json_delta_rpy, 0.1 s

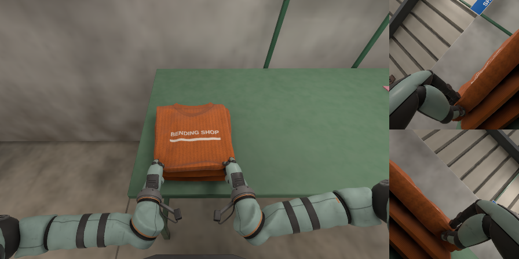R 428 -103 886, 71 9 -70, 69 9 72, 1, tips 17 30 105, 18 46 107, 1 43 107. L 424 110 886, 72 1 -70, -70 -1 -72, 1, tips 10 -26 104, 18 -39 104, 4 -41 107. Base. Head 0 45. Camera 107 0 1432, 66 0 -75, 0 -100 0

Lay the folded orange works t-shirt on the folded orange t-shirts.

{"right": {"position": {"x": -0.5, "y": 0.4, "z": -0.7}, "grip": 0.00}, "left": {"grip": 0.00}}
